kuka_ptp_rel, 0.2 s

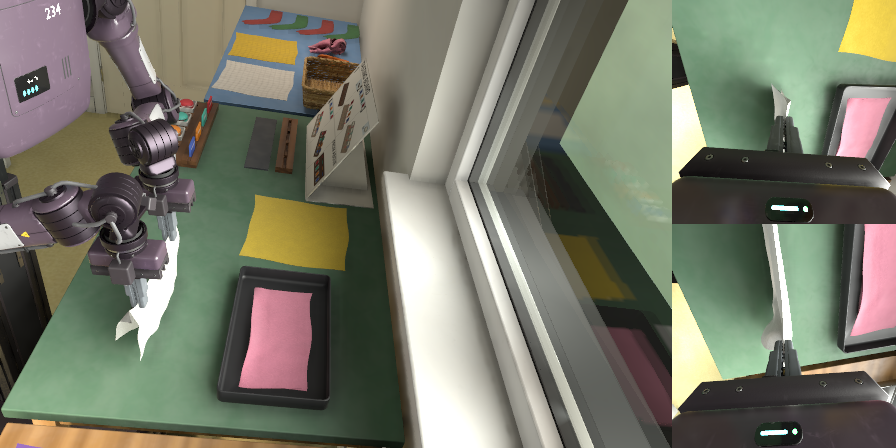R joints -15 5 -19 129 -4 -108 -79, 348 -121 136, 9 2 -100, 97 22 9, 2. L joints 8 25 -61 127 39 -112 -51, 308 54 136, 10 2 -100, 97 23 10, 2. Torso joints 796. Base. Camera 737 -670 846, -11 78 -61, 95 26 16

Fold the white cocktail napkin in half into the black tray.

R: PTP_REL {A1 2.80, A2 -1.28, A3 0.66, A4 -0.92, A5 -0.15, A6 0.37, A7 -0.97}
R: GRIP(0.0)
L: PTP_REL {A1 2.38, A2 -0.27, A3 0.86, A4 -0.40, A5 -1.31, A6 -0.32, A7 0.21}
L: GRIP(0.0)
